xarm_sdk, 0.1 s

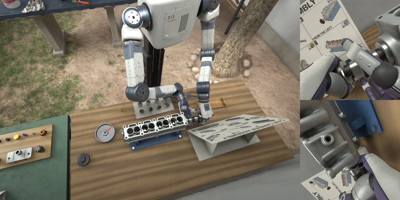R 528 -55 122, 88 15 45, 47 -26 -84, 64, tips 15 9 124, 22 90 125, 4 85 125, -13 79 121, -27 88 109. L 548 1 50, 18 -17 -97, -97 14 -21, 0, tips 17 -43 120, 20 -54 122, 5 -34 106, -9 -30 74, -19 -33 68. Base. Camera 720 -444 950, -44 22 -87, 44 90 1
right.set_servo_cartesian([528.5, -55.0, 121.7, -62.1, -17.4, -89.6])
right.set_gripper_position(570)
right.move_thumb(14.7, 8.5, 124.1)
right.move_index(22.0, 90.4, 124.8)
right.move_middle(3.7, 85.5, 125.3)
right.move_ring(-12.6, 78.6, 120.6)
right.move_little(-27.4, 88.2, 109.2)
left.set_servo_cartesian([547.7, 0.7, 50.4, -168.0, -7.8, -100.0])
left.set_gripper_position(0)
left.move_thumb(16.8, -43.0, 119.5)
left.move_index(19.9, -53.8, 122.1)
left.move_middle(5.3, -34.2, 106.2)
left.move_ring(-8.8, -30.4, 73.8)
left.move_little(-18.9, -32.6, 68.3)
base.move(0.0, 0.0, 0.0)

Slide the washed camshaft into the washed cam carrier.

right.set_servo_cartesian([524.3, -56.6, 144.3, -61.9, -19.7, -89.4])
right.set_gripper_position(459)
right.move_thumb(14.8, 8.4, 124.1)
right.move_index(22.5, 58.4, 123.1)
right.move_middle(3.6, 85.3, 125.3)
right.move_ring(-12.1, 75.6, 120.1)
right.move_little(-27.2, 88.1, 109.2)
left.set_servo_cartesian([540.7, -6.8, 34.3, -171.4, -6.4, -99.9])
left.move_thumb(17.2, -59.5, 112.6)
left.move_index(20.3, -47.8, 119.3)
left.move_middle(5.2, -30.8, 104.1)
left.move_ring(-9.5, -31.0, 74.1)
left.move_little(-17.6, -32.7, 68.2)
base.move(0.0, -0.1, 0.0)
